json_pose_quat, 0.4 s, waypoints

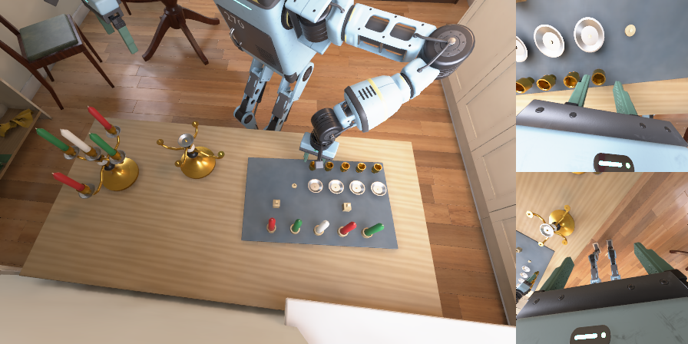R 489 -93 405, 0 0 -100, 0 -100 0, 110. L 254 471 79, 0 2 -100, 35 -94 -1, 43. Base. Camera 659 614 837, -29 -31 -91, -69 72 -3
{"right": {"position": [0.489, -0.093, 0.405], "rotation": [0.001, -1.000, 0.000, -0.001], "gripper": 0.110}, "left": {"position": [0.254, 0.471, 0.079], "rotation": [0.008, -0.984, -0.176, -0.003], "gripper": 0.043}, "base": [0.000, 0.000, 0.000]}

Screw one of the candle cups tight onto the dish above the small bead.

{"right": {"position": [0.490, -0.093, 0.404]}, "left": {"position": [0.247, 0.475, 0.037]}}
